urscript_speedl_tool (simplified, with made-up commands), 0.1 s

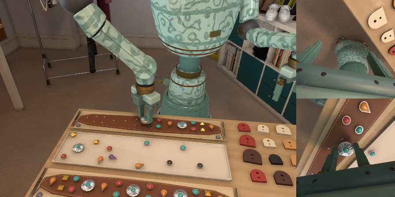R -13 572 704, 0 100 -1, 65 -1 -76, 38. L 544 527 791, 0 100 0, -88 0 -48, 110. Base. Camera 628, 0 57 82, 100 1 0

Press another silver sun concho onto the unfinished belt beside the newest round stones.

right: speedl(in_tool([0.025, -0.014, 0.040, -0.03, -0.01, -0.08]), a=5)
right: rq_move(255)
left: speedl(in_tool([0.000, 0.000, 0.000, 0.00, 0.00, 0.00]), a=5)
left: rq_move(0)
set_base([0.000, 0.000, 0.00])
